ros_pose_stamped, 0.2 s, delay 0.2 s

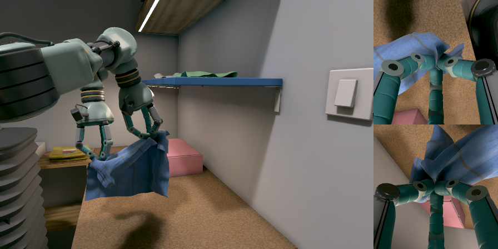R 559 -169 246, 33 18 -93, -63 77 -8, 0, tips 0 -10 143, 5 4 143, -5 4 143. L 425 -158 187, 6 -20 -98, -99 -13 -3, 2, tips 0 10 143, 8 -4 143, -8 -4 143. Base. Camera 458 -804 385, 31 94 -17, 95 -31 1
right_pose: {position: {x: 0.5588, y: -0.1692, z: 0.2461}, orientation: {x: -0.336, y: 0.922, z: 0.026, w: 0.191}}
right_gripper: {position: 0.0000}
right_thumb: {thumb_x: 0.0000, thumb_y: -0.0104, thumb_z: 0.1434}
right_index: {index_x: 0.0052, index_y: 0.0036, index_z: 0.1428}
right_middle: {middle_x: -0.0050, middle_y: 0.0044, middle_z: 0.1431}
left_pose: {position: {x: 0.4246, y: -0.1584, z: 0.1875}, orientation: {x: 0.746, y: -0.659, z: 0.086, w: 0.055}}
left_gripper: {position: 0.0022}
left_thumb: {thumb_x: 0.0000, thumb_y: 0.0097, thumb_z: 0.1431}
left_index: {index_x: 0.0078, index_y: -0.0043, index_z: 0.1433}
left_middle: {middle_x: -0.0078, middle_y: -0.0039, middle_z: 0.1428}
base: {forward: 0.0000, left: 0.0000, turn_left: 0.000}

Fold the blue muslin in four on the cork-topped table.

right_pose: {position: {x: 0.5612, y: -0.1671, z: 0.2280}, orientation: {x: -0.336, y: 0.922, z: 0.026, w: 0.191}}
right_gripper: {position: 0.0114}
right_thumb: {thumb_x: 0.0000, thumb_y: 0.0062, thumb_z: 0.1336}
right_index: {index_x: -0.0148, index_y: -0.0092, index_z: 0.1259}
right_middle: {middle_x: 0.0148, middle_y: -0.0090, middle_z: 0.1262}
left_pose: {position: {x: 0.4263, y: -0.1577, z: 0.1690}, orientation: {x: 0.745, y: -0.659, z: 0.086, w: 0.055}}
left_gripper: {position: 0.0081}
left_thumb: {thumb_x: 0.0000, thumb_y: -0.0061, thumb_z: 0.1335}
left_index: {index_x: -0.0132, index_y: 0.0079, index_z: 0.1272}
left_middle: {middle_x: 0.0129, middle_y: 0.0075, middle_z: 0.1270}
base: {forward: 0.0001, left: 0.0000, turn_left: 0.000}
